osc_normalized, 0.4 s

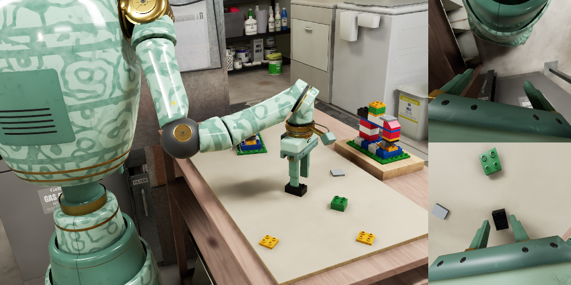R -10 -587 810, 0 -1 -100, -83 56 0, 44. L 244 32 713, 0 0 -100, 0 100 0, 110. Base. Camera -903 -473 1321, 91 10 -41, 7 -99 -8

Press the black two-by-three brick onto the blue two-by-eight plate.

[0.000, 0.005, -0.169, 0.000, 0.000, 0.000, 0.21, 0.000, 0.000, 0.000, 0.000, 0.000, 0.000, -1.00, 0.000, 0.000, 0.000]
